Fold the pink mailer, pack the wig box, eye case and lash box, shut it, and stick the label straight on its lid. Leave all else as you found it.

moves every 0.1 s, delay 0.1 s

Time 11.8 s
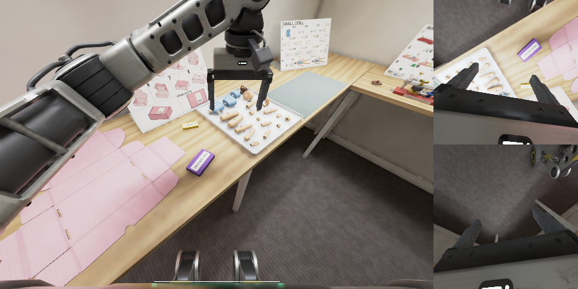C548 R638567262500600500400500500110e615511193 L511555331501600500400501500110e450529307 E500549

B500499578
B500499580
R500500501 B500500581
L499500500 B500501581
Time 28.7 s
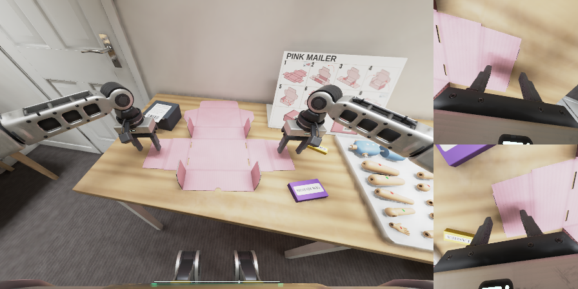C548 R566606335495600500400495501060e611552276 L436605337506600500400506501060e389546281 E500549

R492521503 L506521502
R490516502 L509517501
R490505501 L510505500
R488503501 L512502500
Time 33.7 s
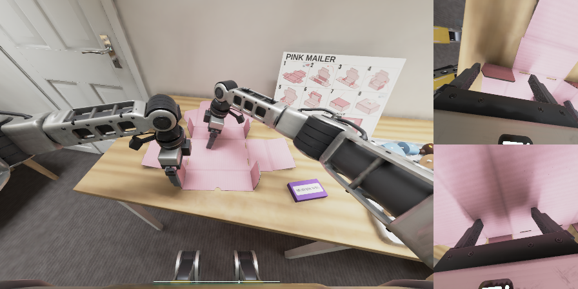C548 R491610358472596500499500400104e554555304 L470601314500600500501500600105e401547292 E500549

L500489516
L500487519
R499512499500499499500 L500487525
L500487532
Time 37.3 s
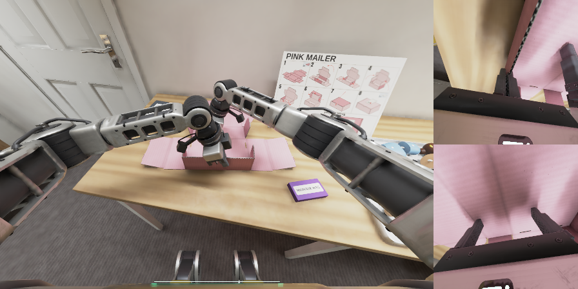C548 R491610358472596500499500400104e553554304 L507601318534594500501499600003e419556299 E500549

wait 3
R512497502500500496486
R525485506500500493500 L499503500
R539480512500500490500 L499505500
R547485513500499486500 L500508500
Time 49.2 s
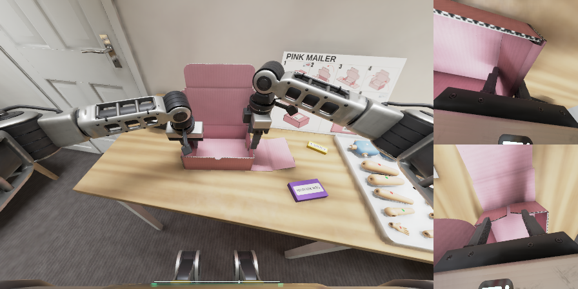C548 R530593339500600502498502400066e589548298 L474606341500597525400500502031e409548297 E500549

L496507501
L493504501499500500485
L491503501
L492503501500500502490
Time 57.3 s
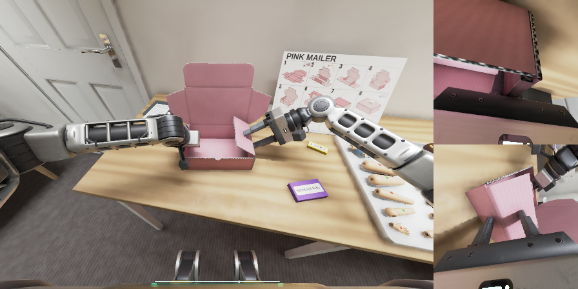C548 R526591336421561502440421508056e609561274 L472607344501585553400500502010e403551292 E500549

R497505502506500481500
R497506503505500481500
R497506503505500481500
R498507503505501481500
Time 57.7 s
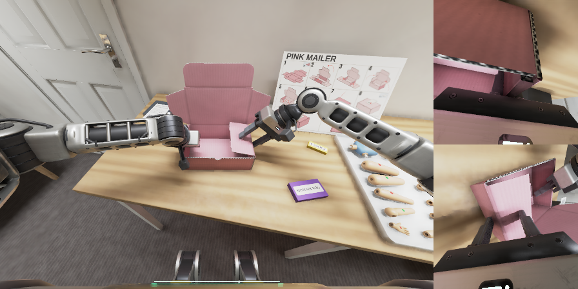C548 R525593337440579508421439502056e607557280 L472607344501585553400500502010e404551292 E500549

R498508503504502481500
R498509503504502481500
R499509503504502482500
R499509503504502482500
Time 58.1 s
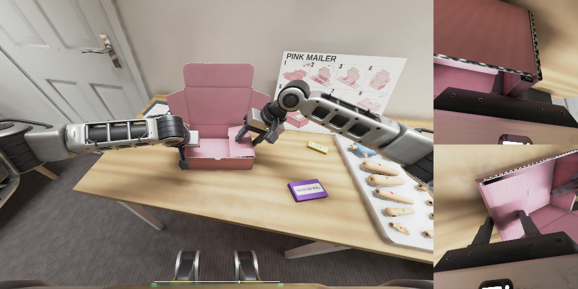C548 R524596338464592515407464500056e601554287 L472607344501585553400500502010e404551292 E500549

R499509503504502481500
R500511503504501481500
R500513504505501483500
R503513503503500490500
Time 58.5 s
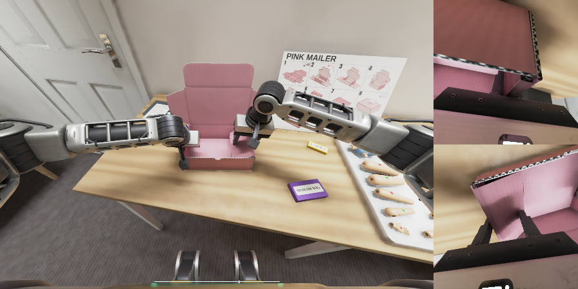C548 R523600339491597521400491501056e592552294 L472607344501585553400500501010e404551292 E500549

R506511501501500497486
R508512500
R507512500500500500476
R505512500e503501498
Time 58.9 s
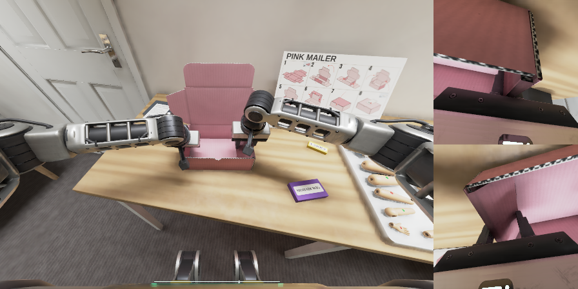C548 R525605340500597524400500501042e590554295 L472607344501585553400501502010e403551292 E500549

R501511500500500500497
R504506500500500500500
R506505500499500500490
R508505500499500499490
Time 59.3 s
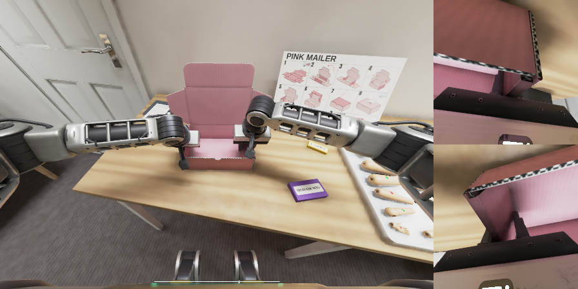C548 R527607340500597525400499501031e591554294 L472607344501585552400501502010e404551292 E500549

R507504500500500498490
R506504500499500498490
R505505500499500498490
R504505500500500497490
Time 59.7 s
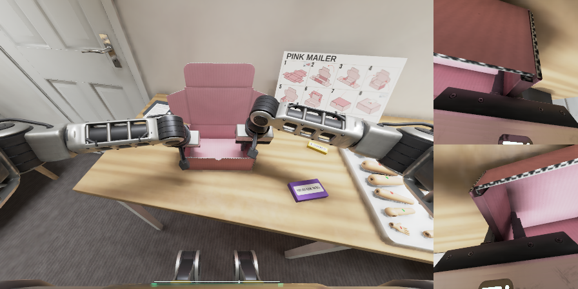C548 R528607340498597524400498501022e593554293 L472607344501585553400500502010e404551292 E500549

R503505500500500497490
R502505500499500498491
R501505500499500499493
R500504500500500499495
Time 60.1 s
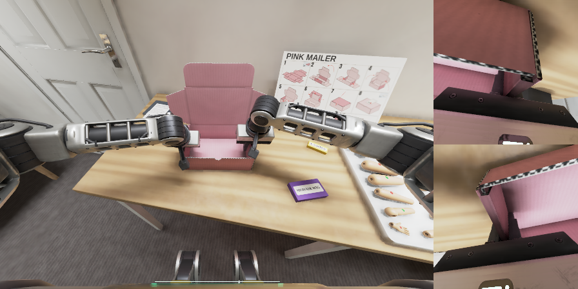C548 R529607340499597525400499501011e593554293 L472607344501585553400500502010e403551292 E500549

R499504500500500499495
R499504500500500500495
R499504500501500500508
R499504503507500500500
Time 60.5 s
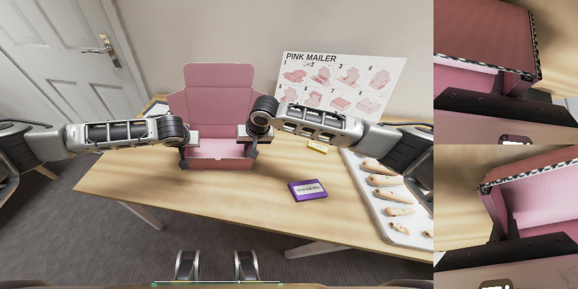C548 R529607340500597524400500501009e593553293 L472607344501585553400500502010e403551292 E500549

R499504505515500500500
R499503506518500500508
R499503506518500500500
R499504505513500500500
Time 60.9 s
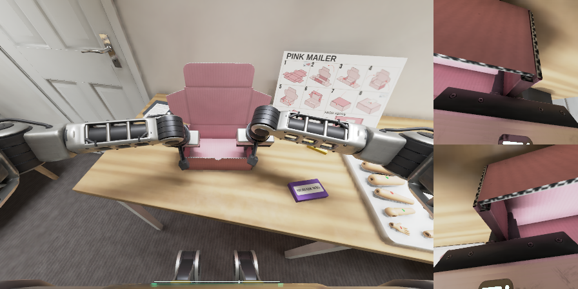C548 R529608342501591541400501501010e595555291 L472607344501585553400500502010e403551292 E500549

R499508502508500500500
R499512501
R499515500
R499517500
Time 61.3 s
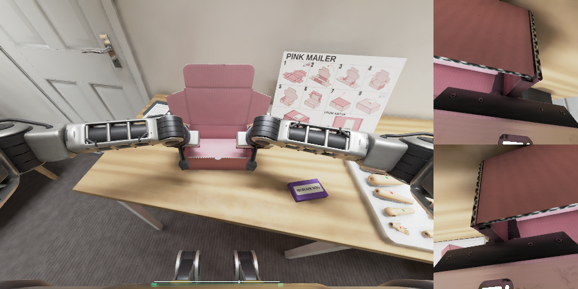C548 R529607344501586551400500501010e596556290 L472607344501585553400500502010e404551292 E500549

R499519499
hold
R499518499
R499509499
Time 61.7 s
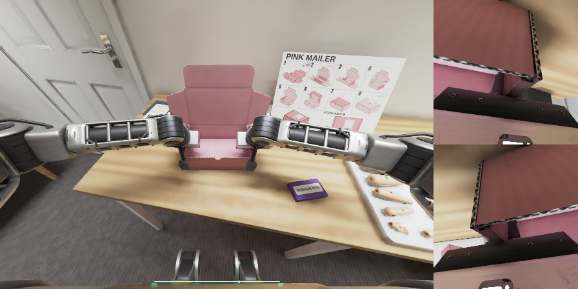C548 R529608344501586551400500501010e596557290 L472607345501585553400500502010e404551293 E500549

R499501499e502499499
R499499500e502498499
Re501500499
hold
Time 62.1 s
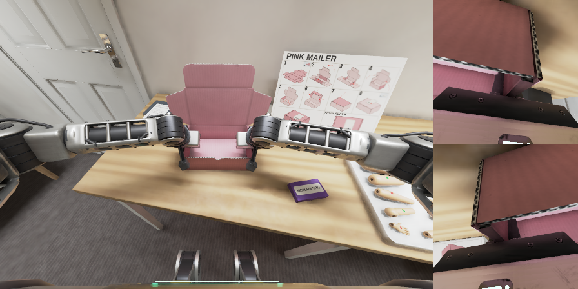C548 R529607343501586551400500501010e596556290 L472607344501585553400500502010e403551292 E500549

hold
R500500500500500500500 L500500500500500500500
hold
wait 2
R500500501501500500516 L500500501500500500516
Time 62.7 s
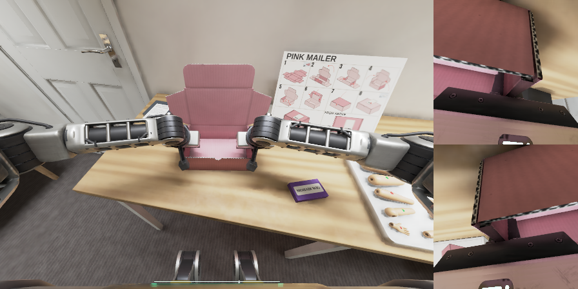C548 R529607343501586551400500501010e596556290 L472607344501585553400500502010e403551292 E500549

hold
hold
hold
R500500500 L500499499
R499485493498500500500 L500485494497500500500
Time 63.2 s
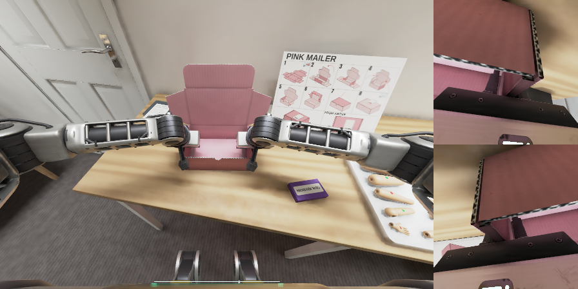C548 R529607343501586551400500501026e596556290 L472607344501585552400500502026e404551292 E500549

R499465485493501501540 L500467486492500501500
R504457479489505502540 L497457480489499501500
R511461475487512503540 L492458476487499500500
R517472475488519504522e508486499 L481467473486500500500
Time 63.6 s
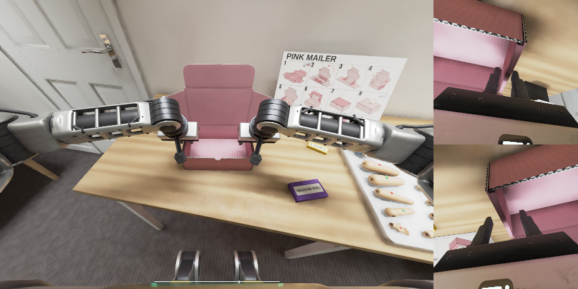C548 R530595337501590543400499504066e597551291 L472595339501590544400500502026e402545293 E500549

R522485476490525505500 L470478469487500500500e474483483
R524493478492528506500 L462486468487499500500e470486476
R524498479493529506500 L460489467487499500500
R524499480493529505500 L460490467487499501500
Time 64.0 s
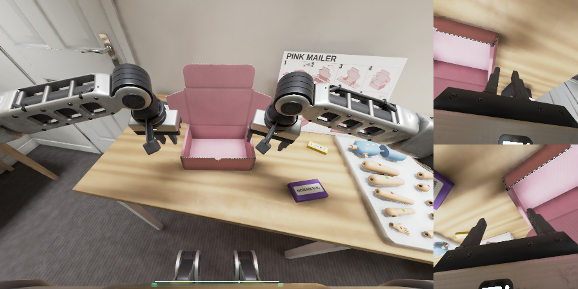C548 R539587327506596528408494538088e602547288 L460584326501596526400501501026e392538286 E500549

R524500480493528505500 L459490467487499501500
R524499480493528505500 L459489467487500500500
R524499480493528505500 L460489468487500500500
R523499480493528505500 L473493478491499500500
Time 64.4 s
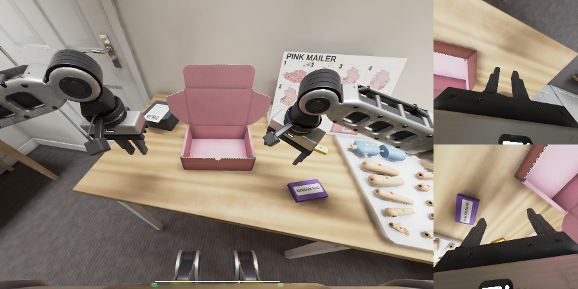C548 R549586318507599515433493574088e610548281 L442579312500600508400500500026e380534272 E500549

R523500480493528506500
R526505478494527505500 L498500499
R529513475495524504500
R529524475496516503500
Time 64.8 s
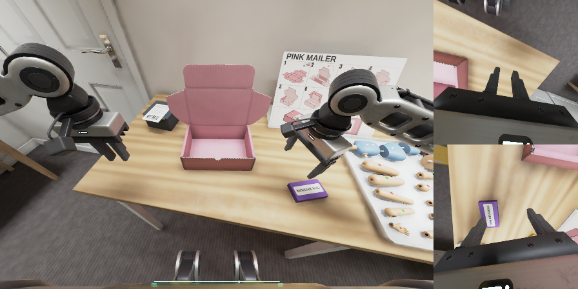C548 R560587309503600504470497596088e618546269 L436577306501600501400501500026e377533265 E500549

R527532477
R518524485
R507509494500500500500
hold
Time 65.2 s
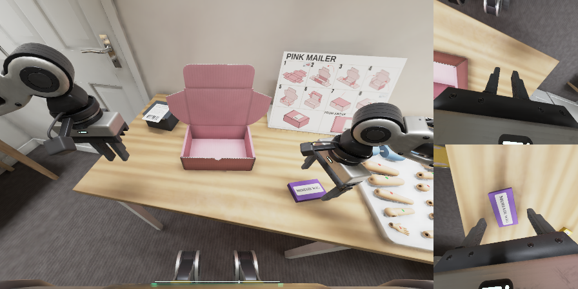C548 R571598300500600500484500599088e626542253 L435577306500600500400500500026e377533265 E500549

hold
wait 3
R500499500 L500500499
hold
hold
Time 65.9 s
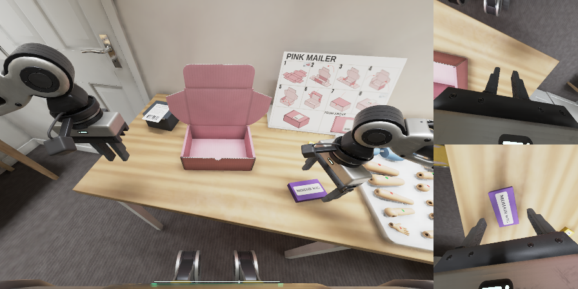C548 R571598299500600500485500599088e626542253 L436577306500600500400500500026e377533265 E500549

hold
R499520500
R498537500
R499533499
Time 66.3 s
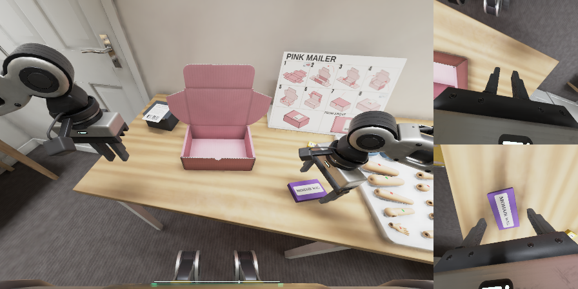C548 R571604299500600500485500599088e626543253 L436577306500600500400500500026e377533265 E500549

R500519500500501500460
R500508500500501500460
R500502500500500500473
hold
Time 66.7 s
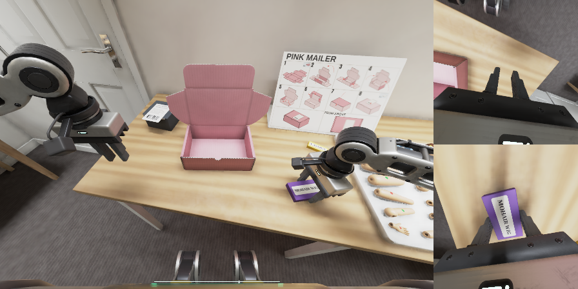C548 R570611299500600500485500599057e625546253 L436577306500600500400500500026e377533265 E500549

hold
hold
R500477500500498500500
R499454500500495500500
R496446502500493500500
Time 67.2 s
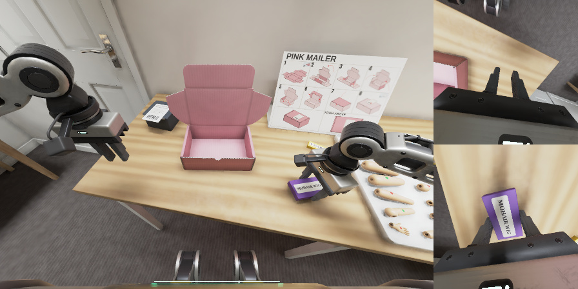C548 R570604299500600500483500599056e625545253 L435577306500600500400500500026e377533265 E500549

R490450505500491500500e497491516
R475464512500484500500
R461480519499478500500 L499500500
R453491524499476500500
